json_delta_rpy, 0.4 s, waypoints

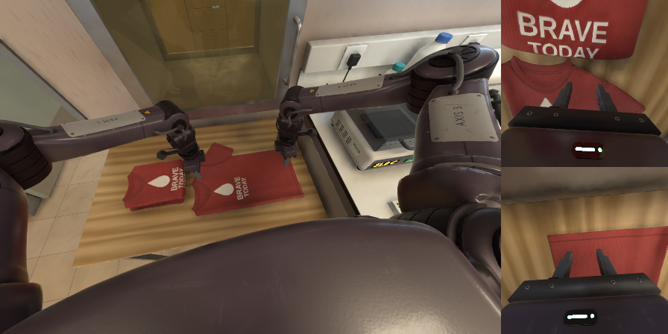R 476 -264 42, -1 -7 -100, -100 8 0, 46. L 508 98 42, 0 0 -100, 100 -8 0, 46. Base. Camera 122 -19 642, 50 -13 -86, -26 -97 0

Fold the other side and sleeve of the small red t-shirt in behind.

{"right": {"position": {"x": 0.0, "y": -0.6, "z": -19.1}}, "left": {"position": {"x": 0.1, "y": -0.6, "z": -18.1}}}
